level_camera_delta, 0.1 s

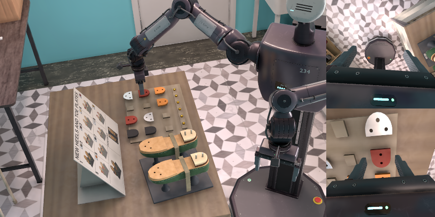R -219 1362 1658, 0 100 0, -16 0 99, 66. L 277 1133 905, 0 100 0, -90 0 43, 110. Base. Camera 2241, -5 67 74, 100 8 0

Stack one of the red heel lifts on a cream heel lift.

R500502500500500500500 L500500500500500500500 B500500500
